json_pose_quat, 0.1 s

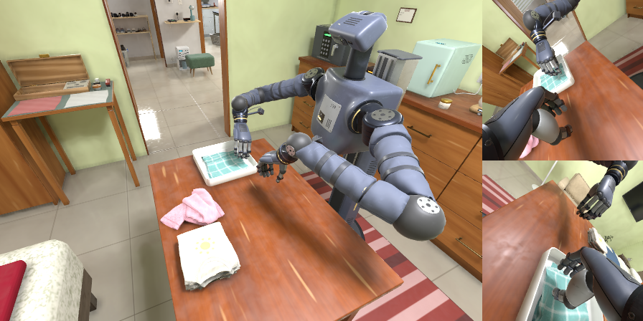R 444 -86 67, 14 5 -99, -6 100 4, 36, tips 14 20 124, 24 72 127, 4 70 126, -13 70 122, -28 71 110. L 382 157 123, 0 0 -100, -33 94 0, 28, tips 15 -25 124, 21 -68 125, 4 -68 125, -12 -69 121, -28 -70 109. Base. Camera 635 767 679, -17 -78 -60, -98 21 0
{"right": {"position": [0.444, -0.086, 0.067], "rotation": [0.073, -0.027, 0.997, 0.021], "gripper": 0.036, "thumb": [0.014, 0.020, 0.124], "index": [0.024, 0.072, 0.127], "middle": [0.004, 0.070, 0.126], "ring": [-0.013, 0.070, 0.122], "little": [-0.028, 0.071, 0.110]}, "left": {"position": [0.382, 0.157, 0.123], "rotation": [0.001, -0.170, 0.986, 0.001], "gripper": 0.028, "thumb": [0.015, -0.025, 0.124], "index": [0.021, -0.068, 0.125], "middle": [0.004, -0.068, 0.125], "ring": [-0.012, -0.069, 0.121], "little": [-0.028, -0.070, 0.109]}, "base": [0.000, 0.000, 0.000]}

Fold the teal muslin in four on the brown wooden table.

{"right": {"position": [0.444, -0.083, 0.058], "rotation": [0.060, -0.027, 0.998, 0.017], "gripper": 0.039, "thumb": [0.013, 0.020, 0.123], "index": [0.022, 0.074, 0.125], "middle": [0.004, 0.073, 0.126], "ring": [-0.013, 0.073, 0.121], "little": [-0.027, 0.076, 0.109]}, "left": {"little": [-0.028, -0.071, 0.109]}}
